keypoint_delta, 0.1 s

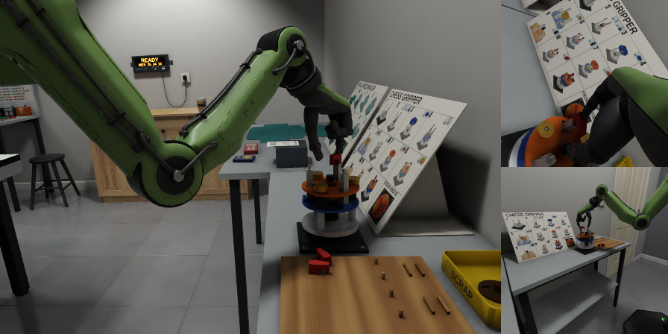R 148 169 686, 10 99 -10, 80 -2 60, 28, tips 15 16 124, 15 76 126, 6 43 74, -10 40 66. Base. Camera 352, -1 27 96, 100 5 0

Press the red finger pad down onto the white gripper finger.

R500496499500499500492501495t500499500i501496499m500500500r500500499
